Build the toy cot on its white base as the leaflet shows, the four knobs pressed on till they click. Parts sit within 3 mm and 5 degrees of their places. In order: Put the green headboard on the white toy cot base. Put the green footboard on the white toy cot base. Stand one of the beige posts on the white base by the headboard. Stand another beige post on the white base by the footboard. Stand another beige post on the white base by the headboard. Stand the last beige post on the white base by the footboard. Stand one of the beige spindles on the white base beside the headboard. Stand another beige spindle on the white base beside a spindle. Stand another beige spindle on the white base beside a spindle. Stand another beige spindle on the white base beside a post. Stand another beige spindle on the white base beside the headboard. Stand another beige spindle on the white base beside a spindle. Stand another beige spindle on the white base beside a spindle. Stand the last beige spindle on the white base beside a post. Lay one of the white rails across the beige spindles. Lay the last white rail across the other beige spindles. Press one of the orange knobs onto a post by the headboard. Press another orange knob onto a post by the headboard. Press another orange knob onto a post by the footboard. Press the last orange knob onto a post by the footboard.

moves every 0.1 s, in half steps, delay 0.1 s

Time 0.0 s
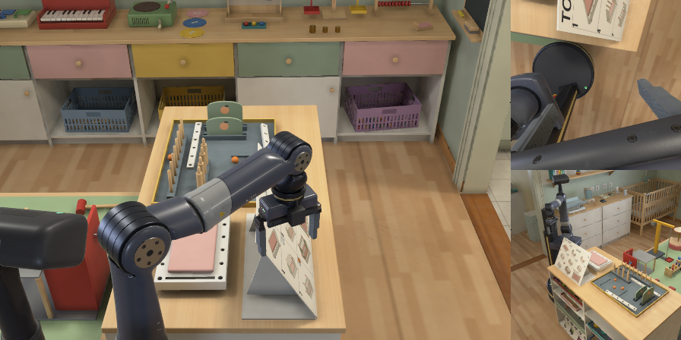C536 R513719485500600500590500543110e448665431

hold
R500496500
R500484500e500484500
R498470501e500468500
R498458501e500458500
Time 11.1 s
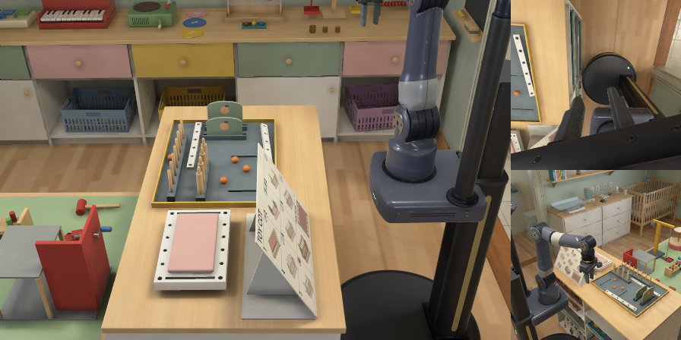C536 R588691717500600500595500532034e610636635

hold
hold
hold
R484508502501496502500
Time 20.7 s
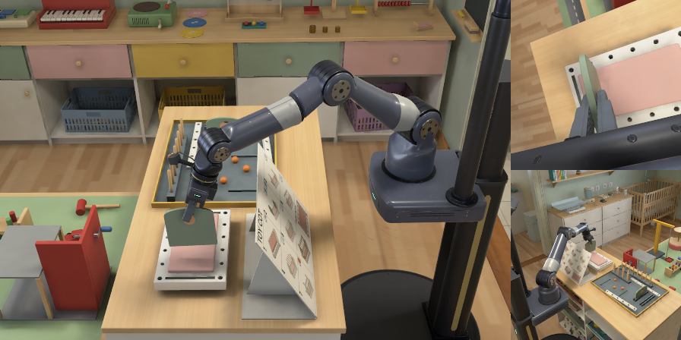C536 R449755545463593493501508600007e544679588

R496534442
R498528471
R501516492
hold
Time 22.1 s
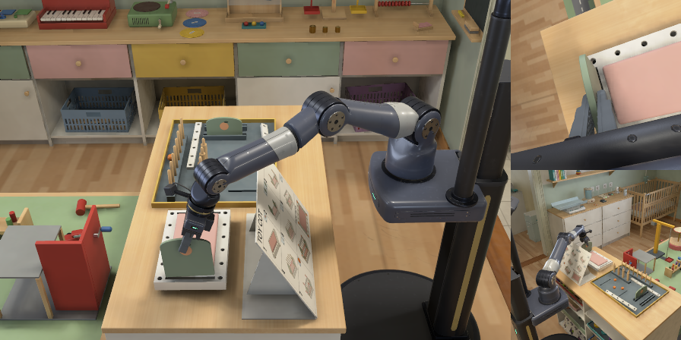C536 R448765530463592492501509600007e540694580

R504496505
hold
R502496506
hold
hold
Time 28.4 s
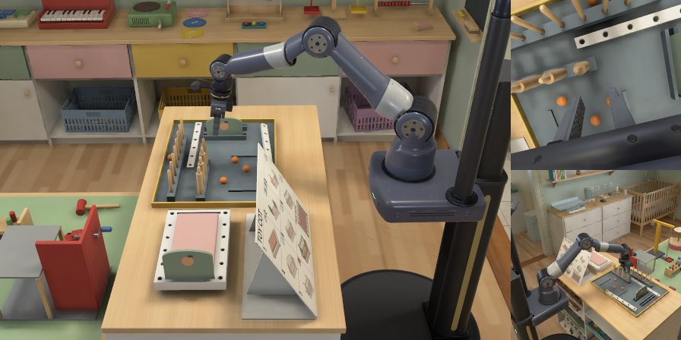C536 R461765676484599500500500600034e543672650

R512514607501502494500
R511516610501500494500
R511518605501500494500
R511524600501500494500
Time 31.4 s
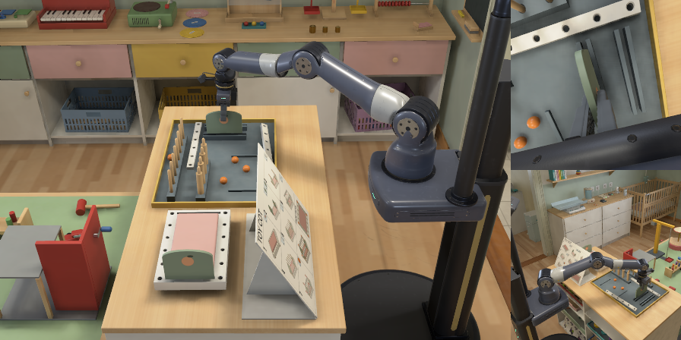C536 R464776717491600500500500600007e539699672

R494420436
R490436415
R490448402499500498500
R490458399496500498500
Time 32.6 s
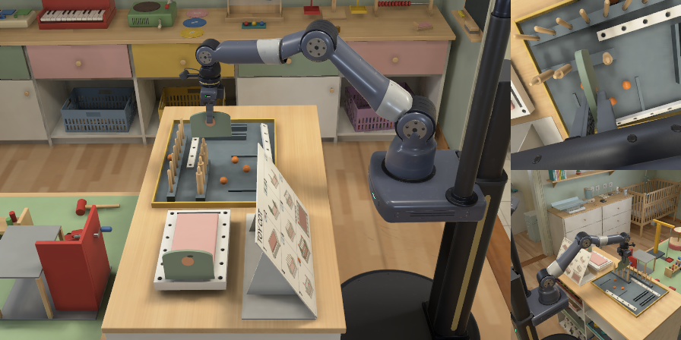C536 R457748659494600496500504600007e541672642

R488498393497500500500
R489502395497500500500
R488506396497500500500
R487512394497500500500
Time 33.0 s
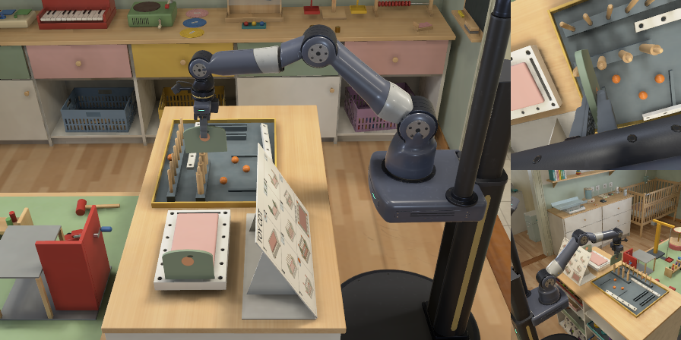C536 R454748636496600495500505600007e540672631

R489520395496500498500
R490532399
R489544407497500500500
R489556417
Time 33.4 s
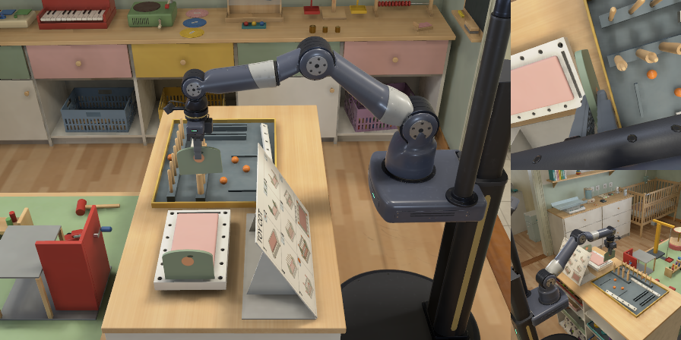C536 R452752613497600493500507600007e536676621

R493570435497500500500
R497574457
R498558481
R501536494
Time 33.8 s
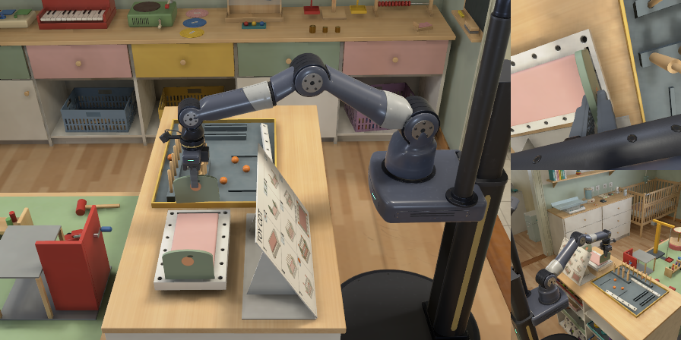C536 R450767598498600492500508600007e532685614

R503516500
hold
hold
hold
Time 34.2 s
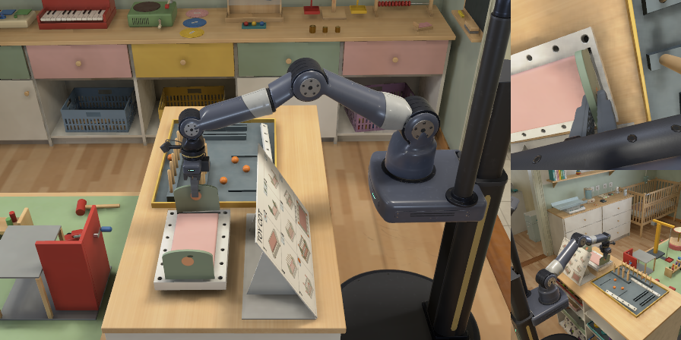C536 R450772597497600492500508600007e531687613

hold
R501498504
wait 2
R502498503
hold
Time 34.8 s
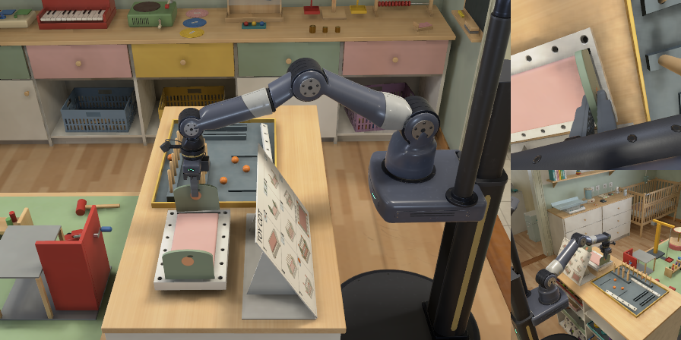C536 R450772597497600492500508600007e531687614

hold
hold
R506496501
R508496501
R508500501
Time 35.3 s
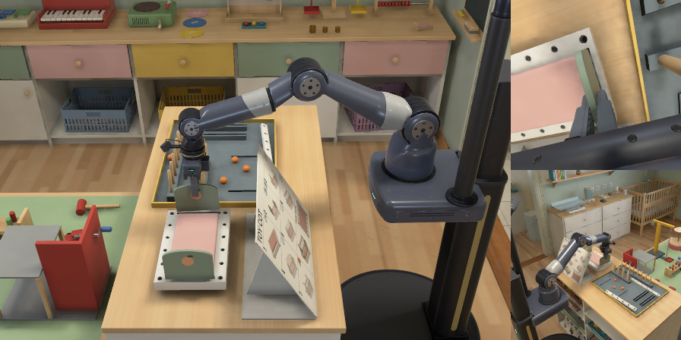C536 R450772598498600492500508600007e531686614

R503506500
R501510502
R501510502
R502506503
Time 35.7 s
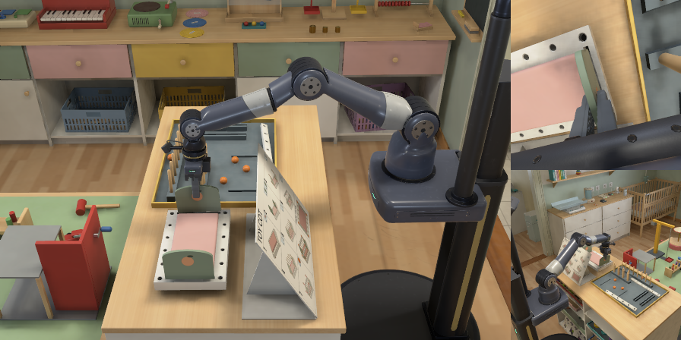C536 R450774598498600492500508600007e531686614

R501504504502500499500
R498502504504500499500
R497504500507500502500
R499506498508500504500
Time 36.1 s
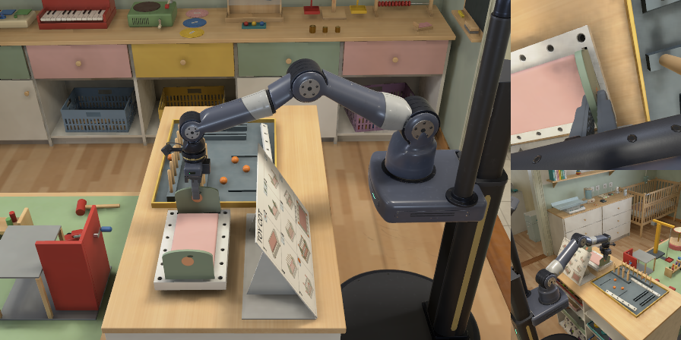C536 R450775598498600493500507600007e530688613

R503506498508500504500
R504506499506500505500
R506508498505500506500
R507508500504500505500
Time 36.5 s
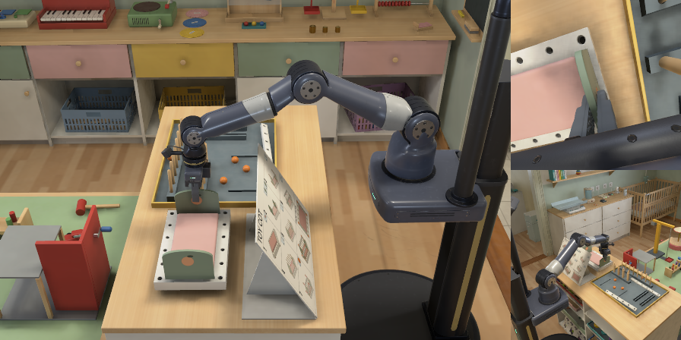C536 R450777597495600498500502600007e531687611

R504508499502500503500
R503508500
R501510502
R501508502
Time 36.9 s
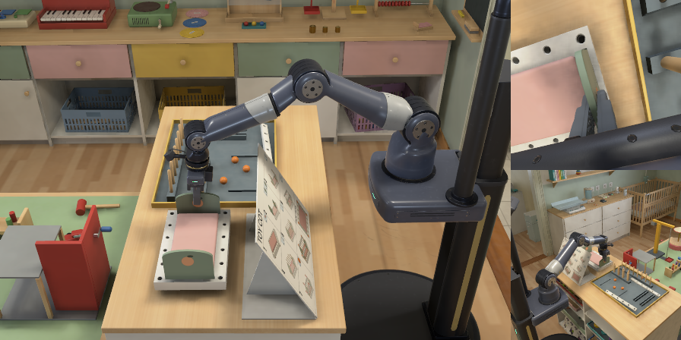C536 R451779597492600500500500600007e532686610

hold
hold
R502498503500500500533
hold
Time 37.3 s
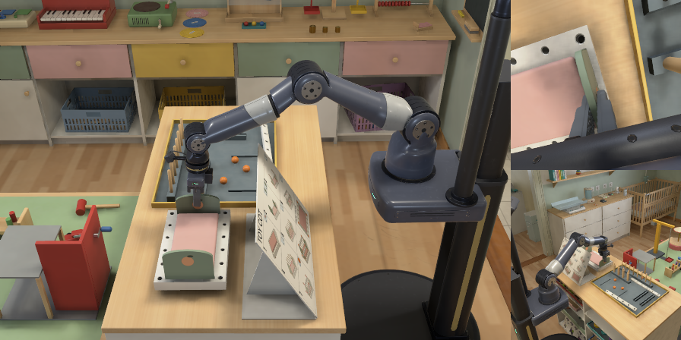C536 R450781597492600500500500600007e531687610

hold
R503498500
hold
hold
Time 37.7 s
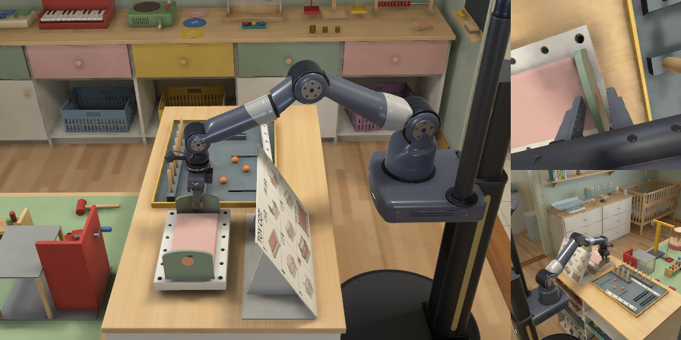C536 R451781597492600500500500600036e531687611

hold
R501474502
R501438502
R501420524499498506500
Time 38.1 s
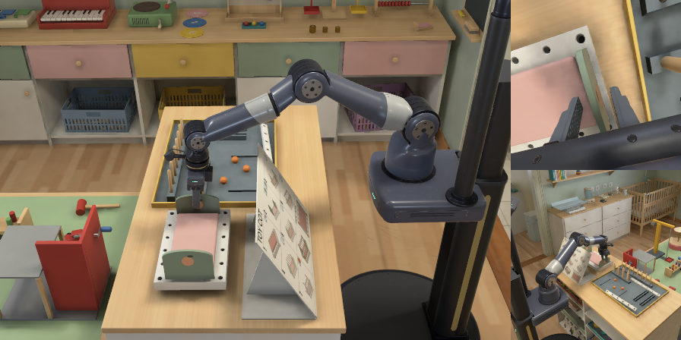C536 R450777597492600500500500600040e532686611

R502432562499494511500
R501452593499492516500
R502468607501490517500
R501480613499488518500
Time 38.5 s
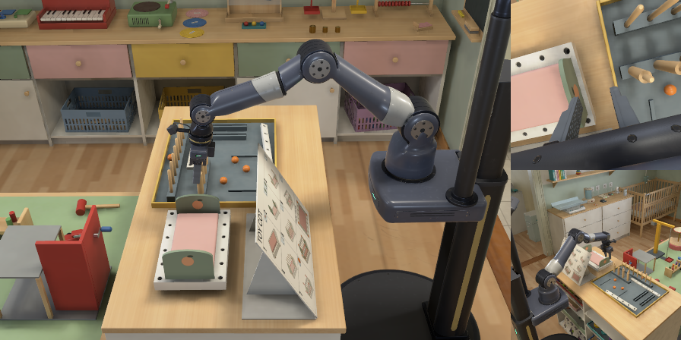C536 R450764611483599499495500600040e537675617

R499486614497488520500
R499490614499490521500
R501492613499490521500
R501496610497488520500
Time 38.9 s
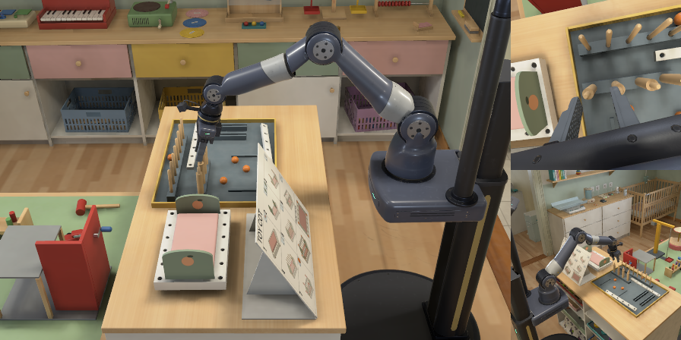C536 R450762635469595496487500599040e543668630

R500500611497488520500
R500504608496488518500
R501510603496490518500
R501516580497492515500
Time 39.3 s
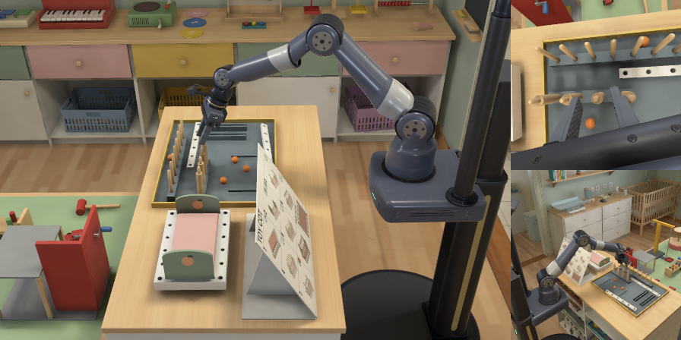C536 R449762659457590490478500598040e545667643

R503524550497496510500
R503520523499498506500
hold
hold
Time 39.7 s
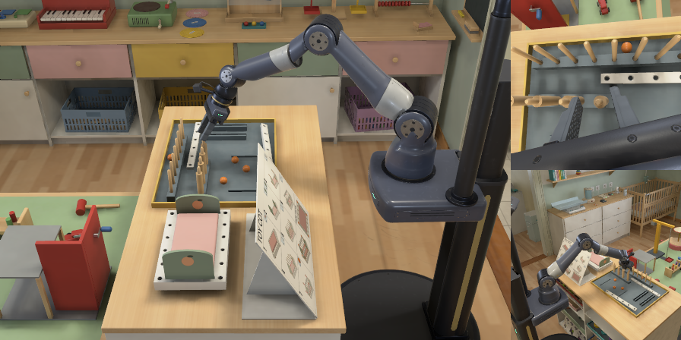C536 R449767669451586487475500597040e545671651

hold
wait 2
R502500496
hold
hold
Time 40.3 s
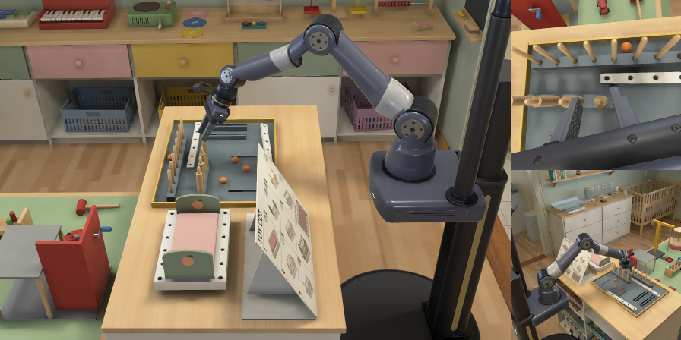C536 R449767669451586487475500597040e545671651

hold
R503512500
R501528502
R501544502
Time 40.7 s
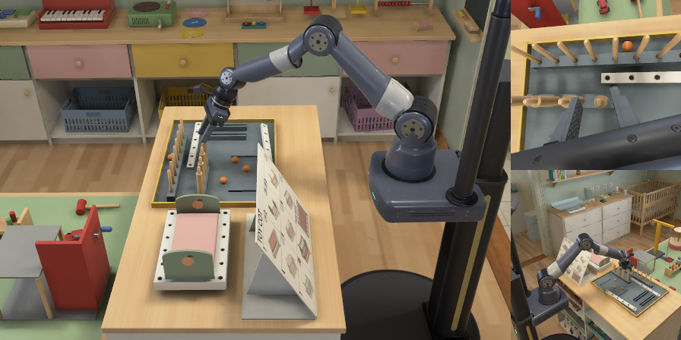C536 R449769669452587487475500597040e544671651

R500548503
R500546500
R500534500
R502518499
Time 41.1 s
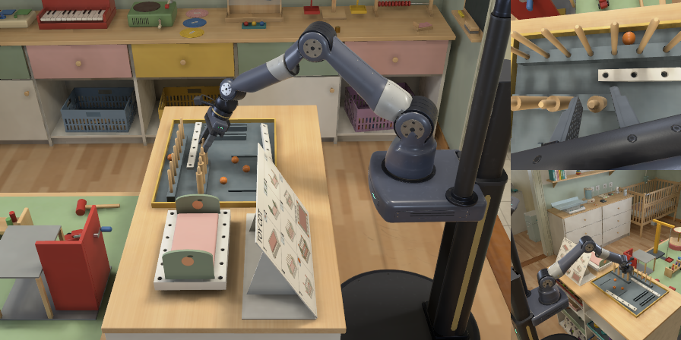C536 R448779669452587487475500597040e541677652

R503504500
hold
hold
R503498500500500500460
hold
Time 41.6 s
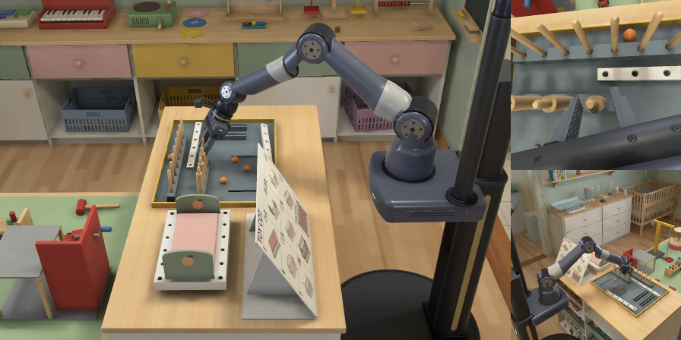C536 R449780669451586487475500597040e540678652

hold
R500498500
hold
hold
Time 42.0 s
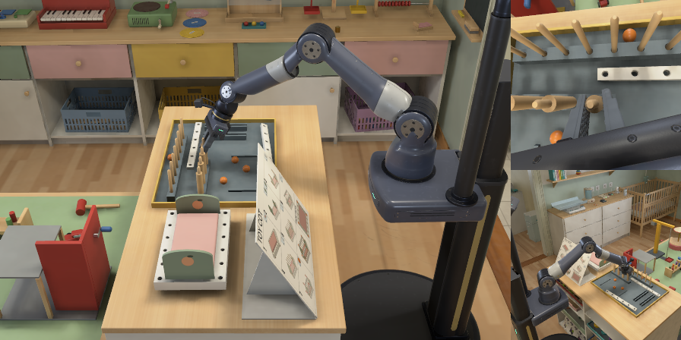C536 R448780669451587487475500597019e540678652

R502492499
R503460500
R503422500
R503400498
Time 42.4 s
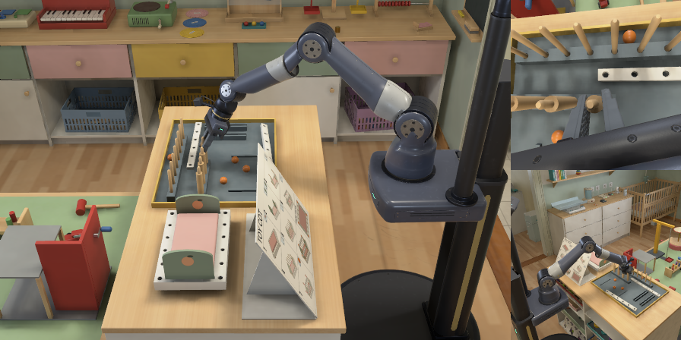C536 R448777669452587487475500597019e541676652

R501396492
R496396475
R493404455500502500500
R490420432500506500500
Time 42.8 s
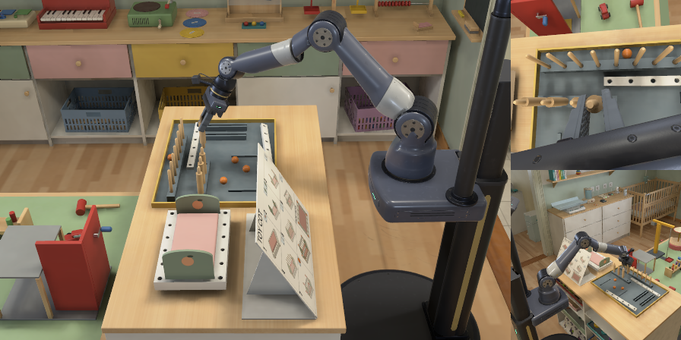C536 R448756667451586487475500597019e548666648

R487438414500506500500
R482454405500506500500
R483464402500506500500
R483474399500506500500
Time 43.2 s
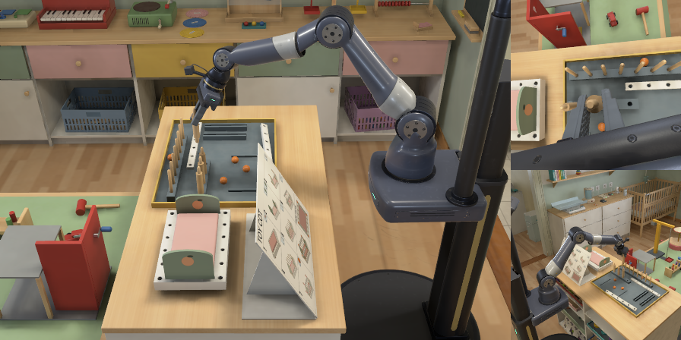C536 R445742649451587490479500598019e551660638

R482480395500506500500
R482486395500506500500
R482490395500506500500
R482494395498506501500
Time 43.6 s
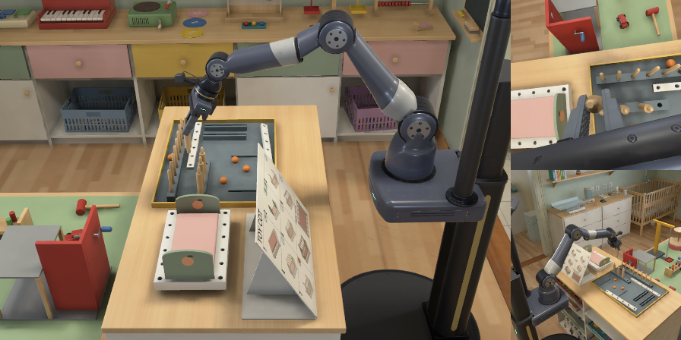C536 R441737627451587492484500599019e550660628

R482498395498508501500
R482500395500508500500
R484504397501506502500
R482506398500506503500
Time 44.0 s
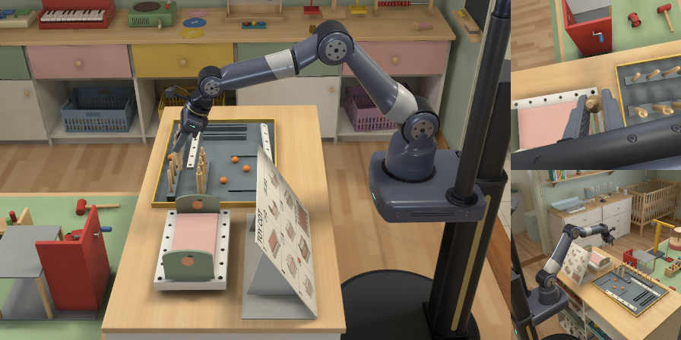C536 R437737603451587495490500599019e547664617

R482508395498506501500
R482510395500506500500
R482512398500506500500
R484514401500508500500
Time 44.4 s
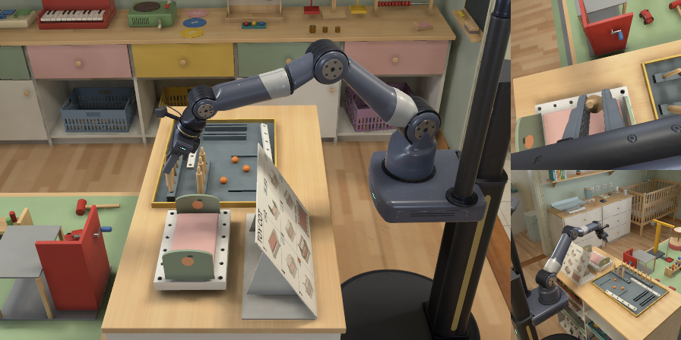C536 R433739580450587497494500600019e542672605

R486516410498506501500
R489514430498504501500
R493512458
R498506481
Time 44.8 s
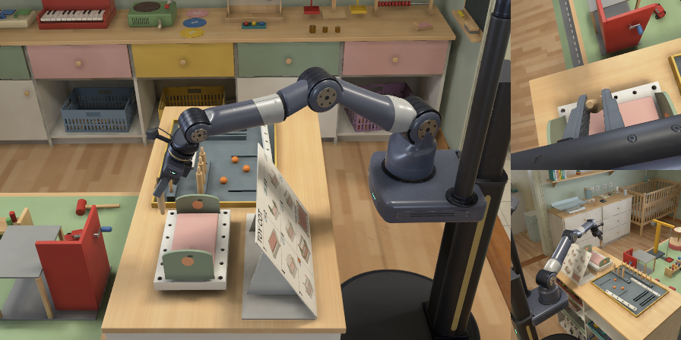C536 R429743561450587500499500600019e537686594

R500500497
hold
hold
R501498502501502502500
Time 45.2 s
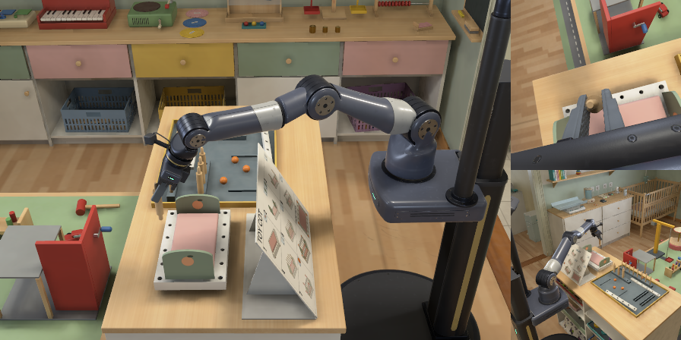C536 R429744558450587499499500600019e536689592

hold
R504498502500500500500 B500504500
B500516500
B500532500
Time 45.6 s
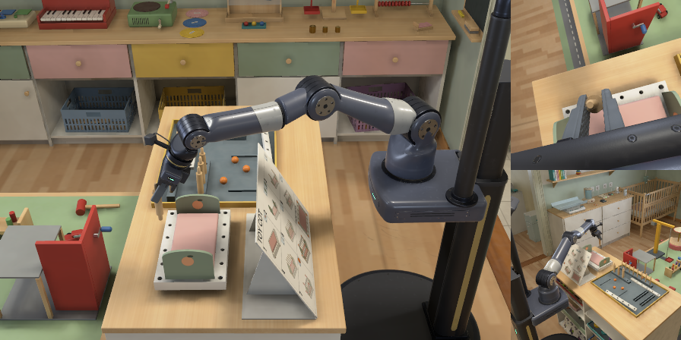C536 R429744558450587500500500600019e536689591

B501545499
B501550499
B500547500
B500538500
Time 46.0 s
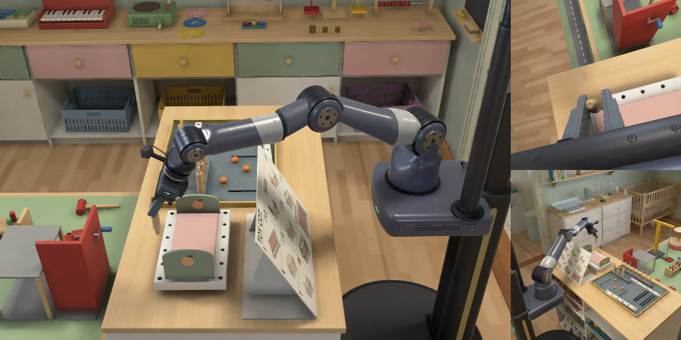C536 R428744540450587500500499600019e536689574

B500523500
R500496507
hold
hold
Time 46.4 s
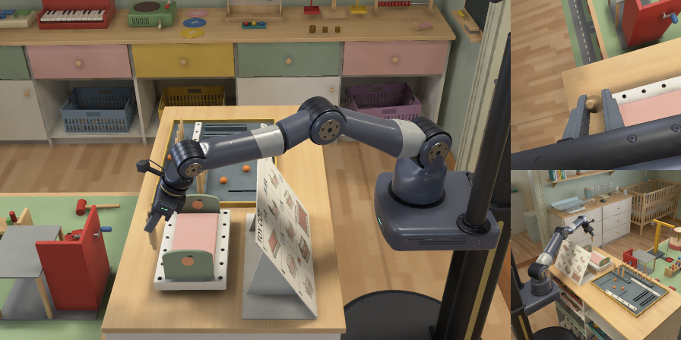C536 R429744529450587500500499600019e536689563

hold
hold
hold
hold
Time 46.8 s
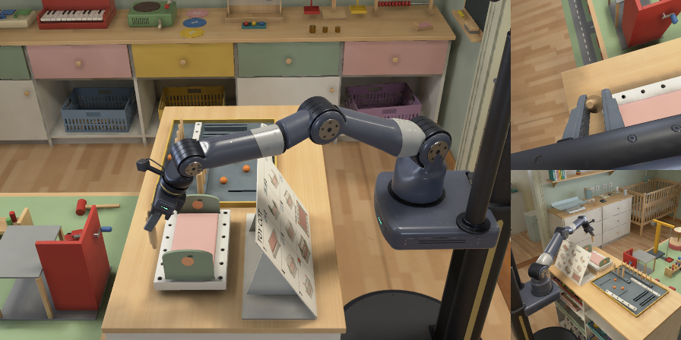C536 R429744530450587500500500600019e536689563

R502512503
R503528500
R503542500
R503548500
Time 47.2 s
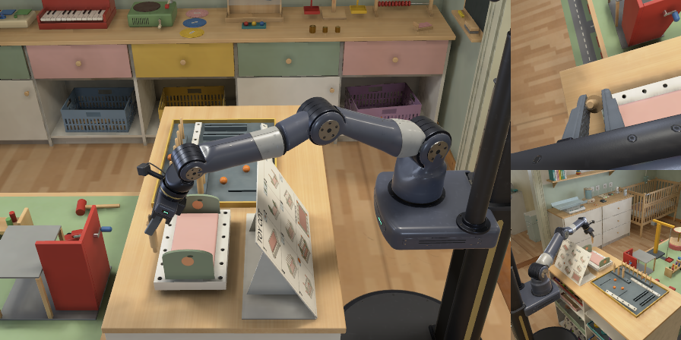C536 R429748530450587500500500600019e536690563

R501552502
R503552500
R503550500
R504548502
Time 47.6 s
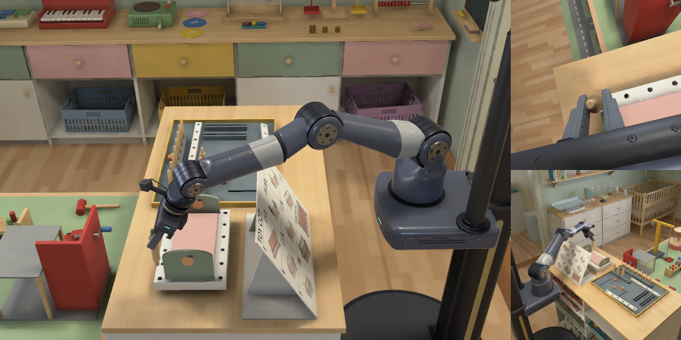C536 R429760529450587500500500600019e535692563

R502544503
R501534502
R501518502
hold
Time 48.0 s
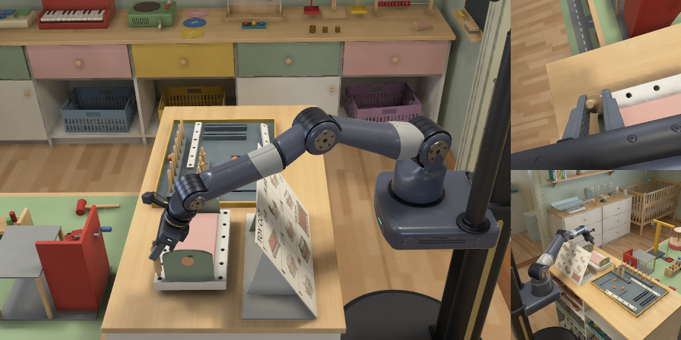C536 R429769529450587500500500600019e533696562

hold
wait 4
R502496503
hold
hold
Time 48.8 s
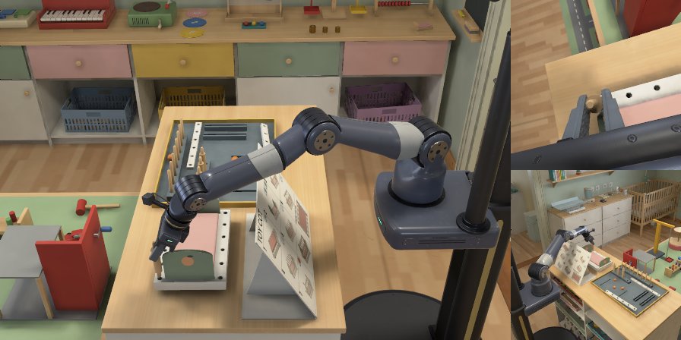C536 R429769529450587500500500600019e533696562

hold
R502500503
R503504500
R503508500
R503510500
R502508503
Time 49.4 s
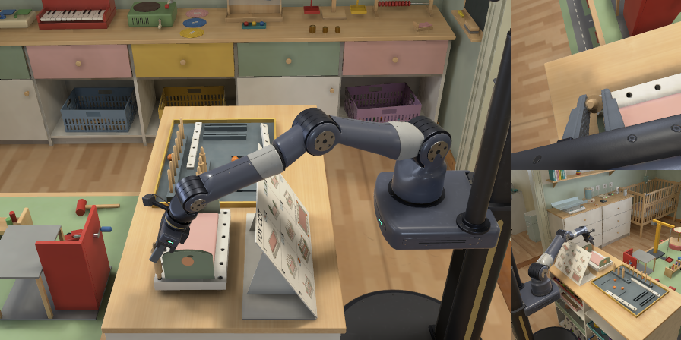C536 R429770529450587500500500600019e533696562

R501508502
R502510503
R502510503
R502508503
